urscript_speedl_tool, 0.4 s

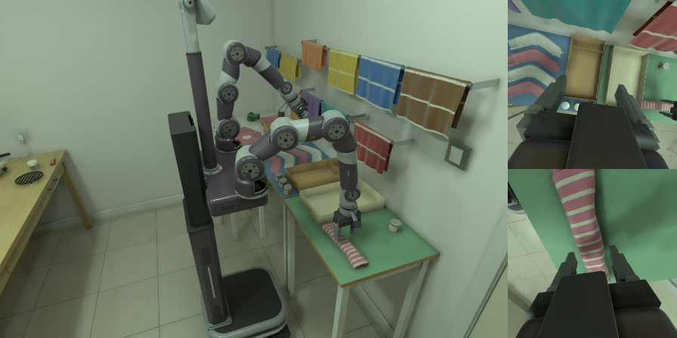R 321 869 913, 1 100 0, 96 -1 29, 63. L 231 552 1386, 52 84 15, 29 -1 -96, 93. Base. Camera 927, -3 50 86, 100 6 0

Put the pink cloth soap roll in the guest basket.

speedl(in_tool([-0.003, -0.001, 0.068, 0.00, 0.00, 0.00]), a=5) # right
rq_move(84) # right
speedl(in_tool([0.000, 0.000, 0.000, 0.00, 0.00, 0.00]), a=5) # left
rq_move(1) # left
set_base([0.000, 0.000, 0.000])
